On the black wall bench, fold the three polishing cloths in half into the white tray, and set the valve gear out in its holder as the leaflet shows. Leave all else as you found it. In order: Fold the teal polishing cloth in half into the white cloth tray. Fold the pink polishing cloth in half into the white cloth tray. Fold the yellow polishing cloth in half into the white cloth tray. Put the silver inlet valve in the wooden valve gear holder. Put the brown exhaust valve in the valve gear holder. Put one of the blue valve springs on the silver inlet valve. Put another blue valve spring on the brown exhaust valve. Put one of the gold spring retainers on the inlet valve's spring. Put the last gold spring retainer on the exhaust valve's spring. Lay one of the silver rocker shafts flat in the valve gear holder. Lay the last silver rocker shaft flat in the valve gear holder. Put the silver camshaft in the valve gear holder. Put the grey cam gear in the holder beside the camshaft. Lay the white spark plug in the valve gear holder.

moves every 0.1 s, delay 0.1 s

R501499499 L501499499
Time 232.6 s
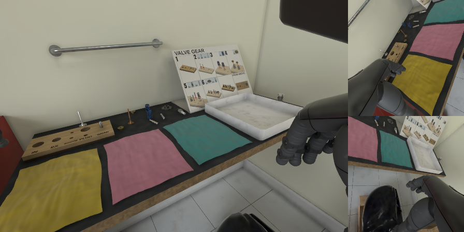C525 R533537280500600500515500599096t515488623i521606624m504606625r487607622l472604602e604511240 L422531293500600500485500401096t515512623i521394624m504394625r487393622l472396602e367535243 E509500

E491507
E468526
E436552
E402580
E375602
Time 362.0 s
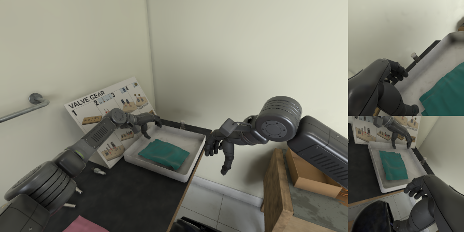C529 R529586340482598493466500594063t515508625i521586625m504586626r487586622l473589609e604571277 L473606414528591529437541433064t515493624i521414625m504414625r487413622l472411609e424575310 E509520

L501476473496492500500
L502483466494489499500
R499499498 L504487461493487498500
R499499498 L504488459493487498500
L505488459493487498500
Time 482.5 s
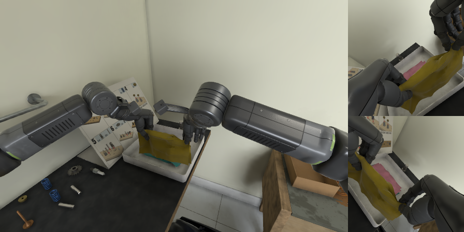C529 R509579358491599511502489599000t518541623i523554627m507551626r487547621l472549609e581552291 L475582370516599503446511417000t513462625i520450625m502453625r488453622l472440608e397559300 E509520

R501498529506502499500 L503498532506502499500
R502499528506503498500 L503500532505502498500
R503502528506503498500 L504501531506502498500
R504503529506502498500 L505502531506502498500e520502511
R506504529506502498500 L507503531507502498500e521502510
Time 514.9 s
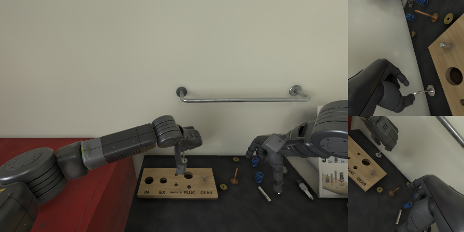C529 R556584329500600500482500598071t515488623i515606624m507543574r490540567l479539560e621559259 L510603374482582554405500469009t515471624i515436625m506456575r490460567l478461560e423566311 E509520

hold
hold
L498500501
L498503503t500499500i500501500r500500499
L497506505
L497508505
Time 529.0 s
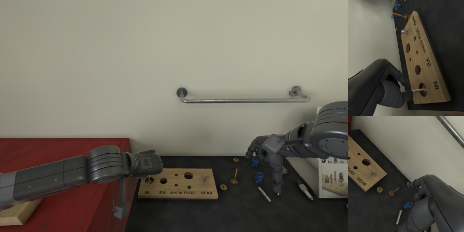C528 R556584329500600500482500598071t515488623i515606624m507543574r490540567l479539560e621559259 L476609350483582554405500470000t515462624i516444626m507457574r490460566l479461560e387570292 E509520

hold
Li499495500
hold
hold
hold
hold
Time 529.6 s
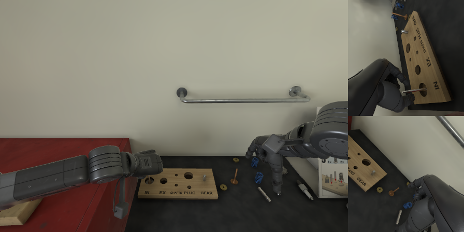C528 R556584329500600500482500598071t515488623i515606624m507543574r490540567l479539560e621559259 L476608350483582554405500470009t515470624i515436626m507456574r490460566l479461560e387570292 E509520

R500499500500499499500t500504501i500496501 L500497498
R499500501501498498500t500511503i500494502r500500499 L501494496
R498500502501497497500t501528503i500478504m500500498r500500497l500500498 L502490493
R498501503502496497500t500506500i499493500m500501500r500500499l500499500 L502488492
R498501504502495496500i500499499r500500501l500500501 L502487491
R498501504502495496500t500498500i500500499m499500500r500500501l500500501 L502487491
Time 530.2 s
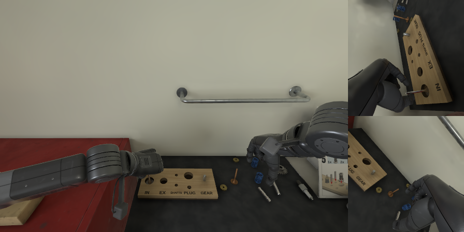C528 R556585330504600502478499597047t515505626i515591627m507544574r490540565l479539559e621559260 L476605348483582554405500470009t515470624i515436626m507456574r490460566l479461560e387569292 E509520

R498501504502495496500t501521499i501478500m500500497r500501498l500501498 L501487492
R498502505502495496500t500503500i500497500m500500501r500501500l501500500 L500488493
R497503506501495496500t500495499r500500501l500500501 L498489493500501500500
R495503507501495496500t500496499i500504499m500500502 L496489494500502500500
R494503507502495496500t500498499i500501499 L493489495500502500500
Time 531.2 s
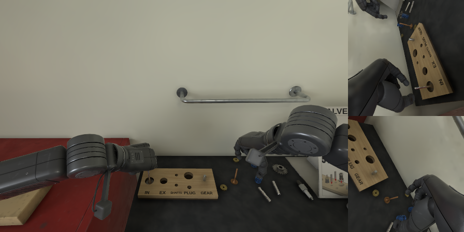C528 R553588338517598509461498592040t515509624i515585626m506544574r490540566l478539560e616560266 L473595343485582555403500474009t515470624i515436626m507456574r490460566l479461560e383564289 E509520

R494504509502495496500t500502500i500497500m500499500r499500500l501500500 L492491495500502500500
R494504509502495496500t500510499i501490499m500500499r500500499l500500499 L493491495501502500500
R494504508502495496500t499495500i499504500m500500502r500500502l500500501 L493490495500503500500
R494503508502495496500t499499500i499500500r500500501l500500501 L493490495500503500500
R494504508502495496500m500500501 L492490496500502500500
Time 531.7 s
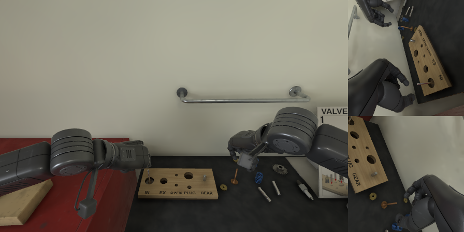C528 R550591343523596513453499588026t515519624i515575625m506544574r490540566l479539559e613561270 L469591341488582556402500478009t515470624i515436626m507456574r490460566l479461560e379562285 E509520

R494504508502495496500t500502500i500498500 L492491495500502500500
R495505507502496496500t501506499i501494499m500500499r500500499 L490491495500502500500
R497505507502497497500t500502500i500498500m499500500r501500500 L489491495500503500500
R499506505501497498500t500505500i500495500m499500500r500500499 L488492496500503500500
R500507504t501516497i502484497m500500498r500501498l500500498 L486493496500503500500
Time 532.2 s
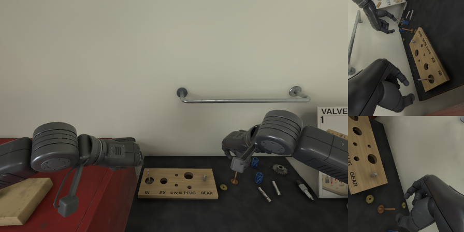C528 R548593348528594518447500585022t515521624i515573625m506543574r490540566l479539560e610562273 L464587339490582556402500483009t515470624i515436626m507456574r490460566l479461560e376560280 E509520

R502509503500499499500t500502500i500497500m501500500r499500500l501500500 L484494497500503500500
R503510502t500506499i500494499m501500500l500500499 L483494497500504500500
R504509501t501515496i502485495m500500498r500500498l500500498 L482494497500504500500
R504509501t499500501i499499501m500500501r500500501l500500501 L481495496500504500500
R504509501t500496502i499504502 L481495496500504500500
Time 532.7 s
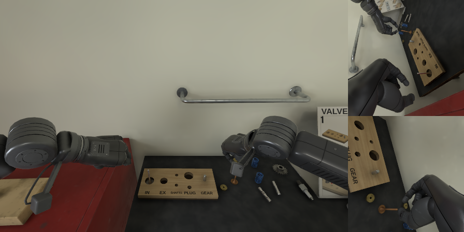C528 R549598349529594518446501584000t516537621i517556622m506543572r490540564l478539558e610564273 L456584338494582557401500489009t515470624i515436626m507456574r490460566l479461560e371559272 E509520

R503510501t500503500i500497500m500500499r500500499l501500500 L483495497500504500500
R503508501t500499500i499501500m500500501r500500501l501500500 L486495497500503500500
R503505501t501508498i501493498m500500499r500500499l500500499 L490496498500502500500
R502502500t499495502i499506502m500500502r500500501l500500501 L494498498
hold
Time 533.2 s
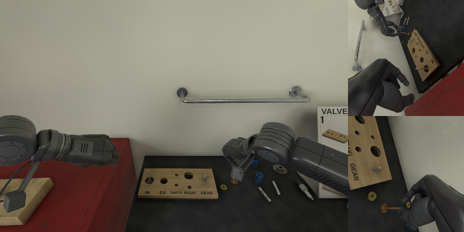C528 R550602350529594518446501584000t516536622i516557624m507543573r490540565l479539559e610566273 L449583337497582557400501494009t515470624i515436626m507456574r490460566l479461560e367559264 E509520

Rr500500501
hold
Rt500499500
hold
hold
L502498499
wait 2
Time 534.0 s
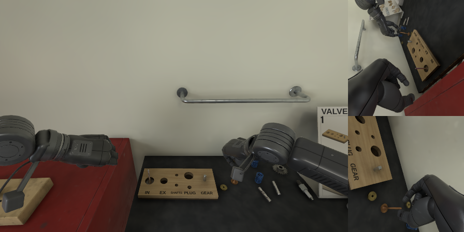C528 R550603350529594518446501584008t515530624i515563626m507543575r490540566l479539560e610567273 L449583337497582557400501494009t515470624i515436626m507456574r490460566l479461560e367559264 E509520

L501499499
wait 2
R501501499
R502504500t500501500i500499500
R504507501e502501498
R505509501501499500500e503501497
R505510501
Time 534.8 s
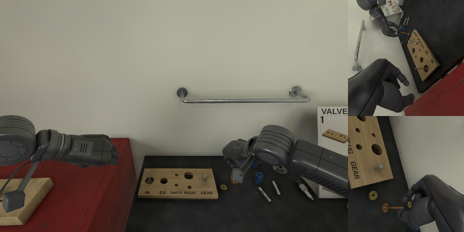C528 R551605351529594518446501584007t515531624i516562626m507543575r490540566l479539560e611567272 L449583337497582557400501494009t515470624i515436626m507456574r490460566l479461560e367559264 E509520

R504511501t500501500
R504509501
R503506501
hold
hold
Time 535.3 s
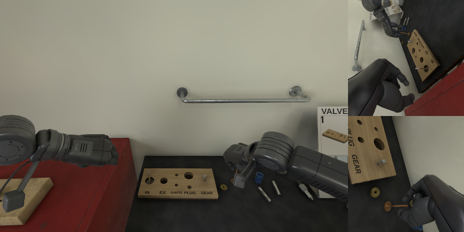C528 R552609352529594519445500583006t515532624i516562626m507543575r490540566l479539560e611569271 L449583337497582557400501494009t515470624i515436626m507456574r490460566l479461560e367559264 E509520

hold
Rt500503500i500497500
Rt500505500i500495500
Rt500505500i500494500
Rt500503499i500497499
Rt500506498i501494498m500500497r500500498l500500498
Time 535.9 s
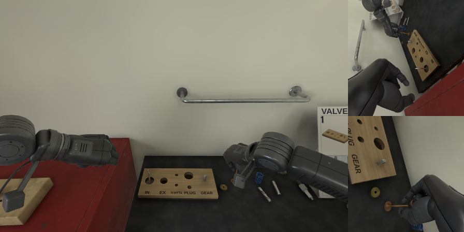C528 R552609352529594519445500583000t515537624i516557626m507543575r490540566l479539560e611569271 L449583337497582557400501494009t515470624i515436626m507456574r490460566l479461560e367559264 E509520

Rt500501500i500498500m499500500r500501500l501500500
Rt500504499i501494499m500500498r500500499l500500499
Rm500500497r500500497l500500498
Rt501505498l500500497
Rm500500497r500500497
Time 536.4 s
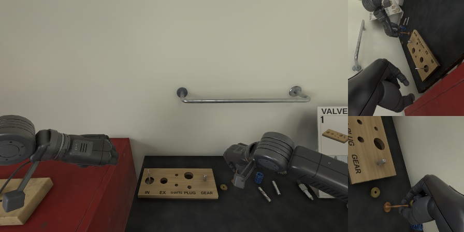C528 R552609352529594519445500583000t515538624i516554625m506543571r490540563l478539557e611569271 L449583337497582557400501494009t515470624i515436626m507456574r490460566l479461560e367559264 E509520

Rm500500497r500501497l501501498
Rm500500497l501501498
hold
hold
R500494499
R500489499
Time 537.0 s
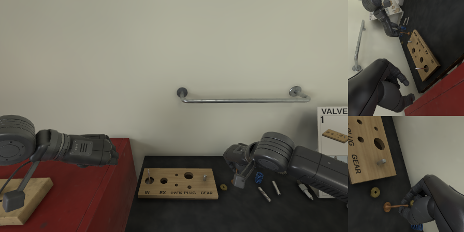C528 R552609352529594519445500583000t515538624i516554625m506544567r490541560l479540554e611569271 L449583337497582557400501494009t515470624i515436626m507456574r490460566l479461560e367559264 E509520

R499481499
R499476499
R497472499
R496475499
R492479499
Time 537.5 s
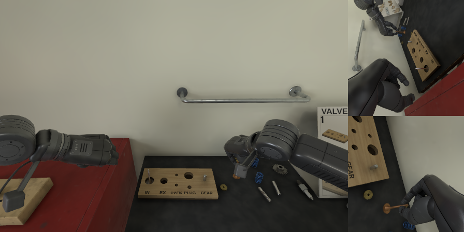C528 R551600351529594519445500583000t515538623i516554625m506544567r490541560l479540554e611565272 L449583337497582557400501494009t515470624i515436626m507456574r490460566l479461560e367559264 E509520

R488485498
R482491498
R478495498
R475498498500499500500e486496512
R475499498
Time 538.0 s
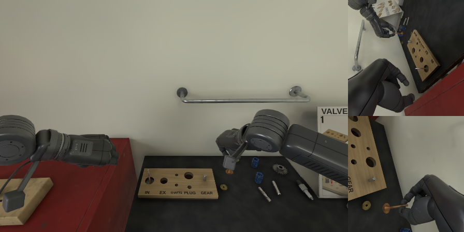C528 R543594351529594519445500583000t515538623i516554625m506544567r490541560l479540554e607562277 L449583337497582557400501494009t515470624i515436626m507456574r490460566l479461560e367559264 E509520

R475499498
R475499498
R474499498500499501500
R474499497
R475499497
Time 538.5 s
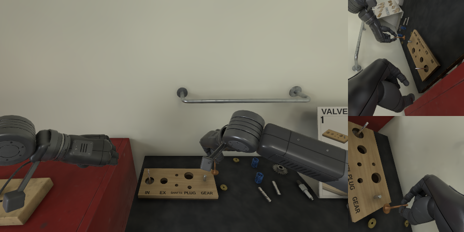C528 R530595351528594519444500583000t515538623i516554625m506544567r490541560l479540554e599562283 L449583337497582557400501494009t515470624i515436626m507456574r490460566l479461560e367559264 E509520

R475499498
R475499498500499500500
R475499498
R475498498e480496510
R475498498e480495509
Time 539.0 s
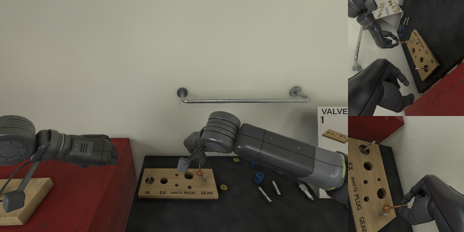C528 R517595351528594519443500582000t515538623i516554625m506544567r490541560l479540554e590562288 L449583337497582557400501494009t515470624i515436626m507456574r490460566l479461560e367559264 E509520

R474499497501499500500
R475499497
R475499497
R475499498
R475499498500499500500
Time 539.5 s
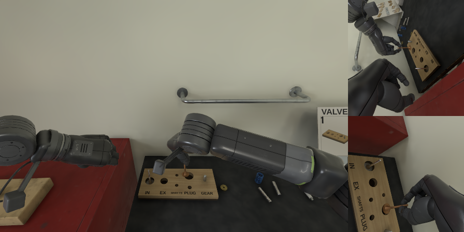C528 R504595350528594520442500582000t515538623i516554625m506544567r490541560l479540554e580560292 L449583337497582557400501494009t515470624i515436626m507456574r490460566l479461560e367559264 E509520

R475500498
R477503499
R479508500
R482513500
R484515501500500501500
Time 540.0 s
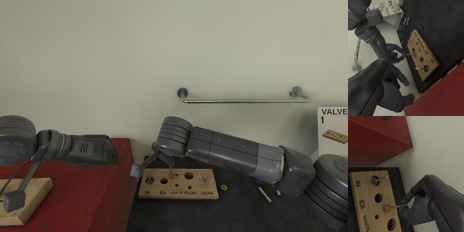C528 R493597350528594520441500581000t515538623i516554625m506544567r490541560l479540554e569561295 L449583337497582557400501494009t515470624i515436626m507456574r490460566l479461560e367559264 E509520

R486514501e487505502
R490510501
R495505499
hold
hold
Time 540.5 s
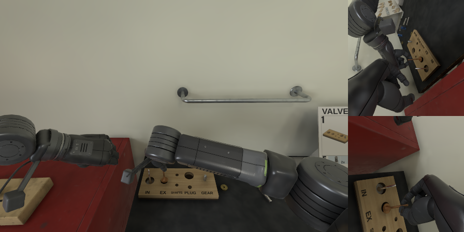C529 R487603351527594520441500581000t515538623i516554625m506544567r490541560l479540554e564563296 L449583337497582557400501494009t515470624i515436626m507456574r490460566l479461560e368559264 E509520

hold
hold
hold
hold
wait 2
R502499499501500500500
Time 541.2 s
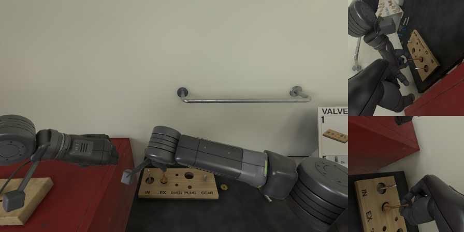C529 R487603351527594520441500581000t515538623i516554625m506544567r490541560l479540554e564563296 L449583337497582557400501494009t515470624i515436626m507456574r490460566l479461560e367559264 E509520

R502499499502500501500
R502499498504500502500
R502500497505500503500
R502500497505500503500
R502500497505500503500
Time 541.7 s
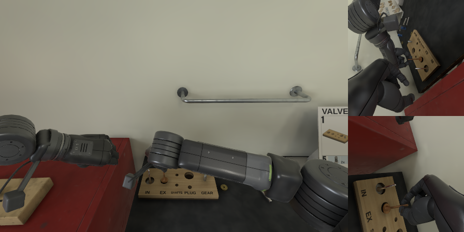C529 R488603350525594525442494581000t515538623i516554625m506544567r490541560l479540554e566564296 L449583337497582557400501494009t515470624i515436626m507456574r490460566l479461560e367559264 E509520

R501499498505500502500
R501500498503500502500
R501499499502500501500
hold
hold
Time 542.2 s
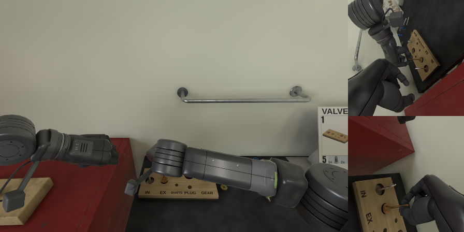C529 R488603350522593530442488580000t515538623i516554625m506544567r490541560l479540554e568566295 L449583337497582557400501494009t515470624i515436626m507456574r490460566l479461560e367559264 E509520

hold
R500499498
R500500497
hold
hold
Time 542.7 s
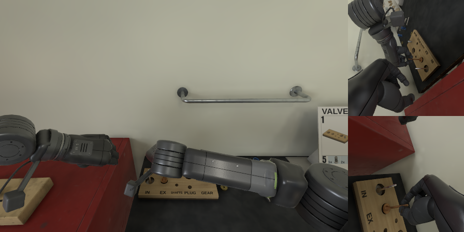C529 R488603350522593530442488580000t515538623i516554625m506544567r490541560l479540554e568566295 L449583337497582557400501494009t515470624i515436626m507456574r490460566l479461560e367559264 E509520

hold
hold
R501501500
R501502500
R501503499
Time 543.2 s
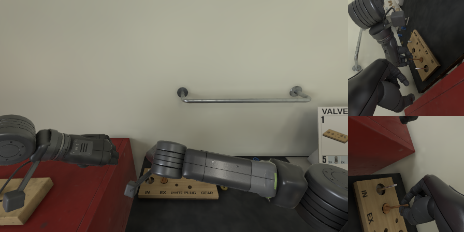C529 R488604350522593530442488580000t515538623i516554625m506544567r490541560l479540554e568567295 L449583337497582557400501494009t515470624i515436626m507456574r490460566l479461560e367559264 E509520

R501502499
R501502499
R501502499
R501502499
R501502499
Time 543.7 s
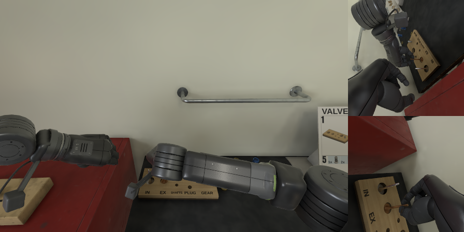C529 R488606350522593530442488580000t515538623i516554625m506544567r490541560l479540554e568568295 L449583337497582557400501494009t515470624i515436626m507456574r490460566l479461560e367559264 E509520

R501502499
R500502499
hold
hold
hold
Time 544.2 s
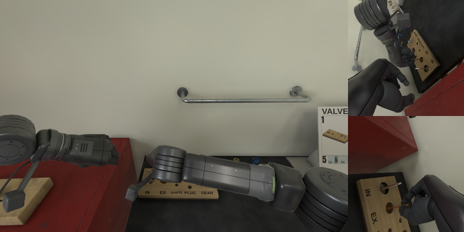C529 R488607350522593530442488580000t515538623i516554625m506544567r490541560l479540554e568569295 L449583337497582557400501494009t515470624i515436626m507456574r490460566l479461560e367559264 E509520

Rt501503500r500501499
Rt500501500i500499500r500500499
Rt500499500i500501500r500499500
Ri500502500r500500501
Rt500498500i500502500
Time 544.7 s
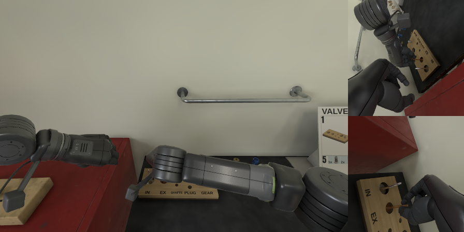C529 R488607350522593530442488580000t515537624i516555626m506543567r490541560l479540554e568569295 L449583337497582557400501494009t515470624i515436626m507456574r490460566l479461560e367559264 E509520

Rt500498500i500503500
Rt500495500i499507500m500500501r500500501l500500501
Rm500499503r500500502l500500502
Rm500499504r500498503l500499503
Rt500498500r500499503
